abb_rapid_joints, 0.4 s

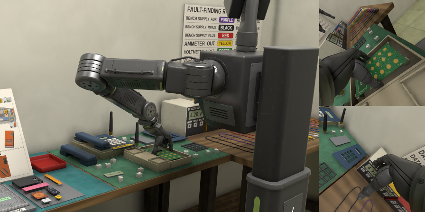R joints 97 86 -100 136 62 -60 48, 427 -280 167, 0 0 -100, 98 17 0, 81, tips 13 -10 103, 18 89 104, 3 90 105, -11 90 102, -24 88 86. L joints 94 39 -127 123 75 -24 -5, 351 46 21, 1 2 -100, 1 100 2, 52, tips 13 2 105, 12 -87 104, 5 -38 53, -8 -36 47, -18 -35 43. Torso joints 697. Base. Camera -717 1119 526, 70 -68 -21, -69 -72 5
T_ROB_R: MoveAbsJ [97.3,85.5,-99.9,135.9,61.7,-60.4,47.9], vmax, fine, tool0;
T_ROB_R: g_MoveTo 80.6;
T_ROB_R: Set_thumb [12.5,-10.3,103.3];
T_ROB_R: Set_index [17.7,89.0,104.3];
T_ROB_R: Set_middle [3.3,89.5,105.3];
T_ROB_R: Set_ring [-10.5,89.9,102.2];
T_ROB_R: Set_little [-23.7,87.9,85.8];
T_ROB_L: MoveAbsJ [93.5,39.3,-126.7,123.0,74.7,-24.1,-5.4], vmax, fine, tool0;
T_ROB_L: g_MoveTo 51.8;
T_ROB_L: Set_thumb [12.9,1.8,105.1];
T_ROB_L: Set_index [12.5,-87.0,104.5];
T_ROB_L: Set_middle [5.1,-38.1,52.6];
T_ROB_L: Set_ring [-8.4,-36.4,47.4];
T_ROB_L: Set_little [-18.2,-34.5,43.2];
Set_torso [697.1];
Set_base [0.0,0.0,0.0];

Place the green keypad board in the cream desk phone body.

T_ROB_R: MoveAbsJ [97.3,85.5,-99.9,135.9,61.7,-60.5,48.0], vmax, fine, tool0;
T_ROB_L: MoveAbsJ [93.7,40.2,-126.1,123.4,76.3,-24.6,-6.9], vmax, fine, tool0;
T_ROB_L: g_MoveTo 57.3;
T_ROB_L: Set_thumb [13.0,7.4,104.1];
T_ROB_L: Set_index [12.6,-85.5,105.0];
T_ROB_L: Set_middle [5.1,-38.0,53.2];
T_ROB_L: Set_ring [-8.5,-36.4,47.3];
T_ROB_L: Set_little [-17.7,-34.5,43.7];
Set_base [0.1,-0.1,0.0];
